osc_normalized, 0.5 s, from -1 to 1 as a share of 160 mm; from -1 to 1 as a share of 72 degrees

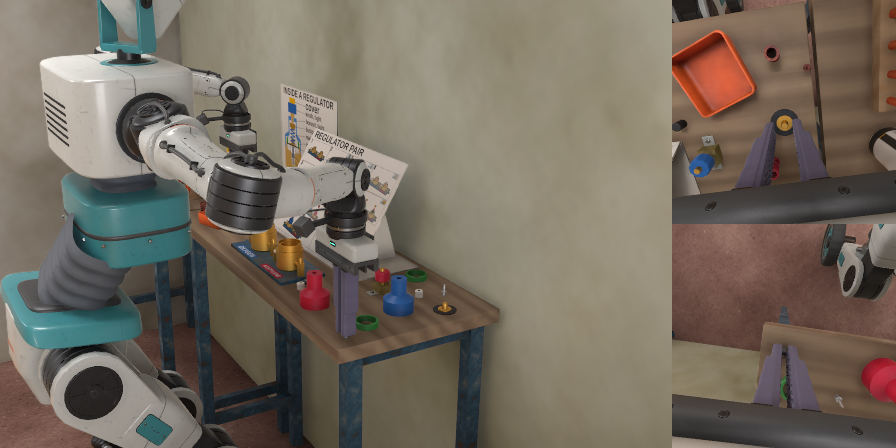R 289 -386 21, 0 0 -100, 2 100 0, 8. L 426 365 39, 1 0 -100, 2 100 0, 24. Base. Camera -354 -1477 629, 47 82 -32, 87 -50 0

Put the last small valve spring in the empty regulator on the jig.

[0.131, 0.293, 0.271, 0.000, 0.000, 0.000, 0.92, 0.000, 0.000, 0.000, 0.000, 0.000, 0.000, 0.63, 0.000, 0.000, 0.000]
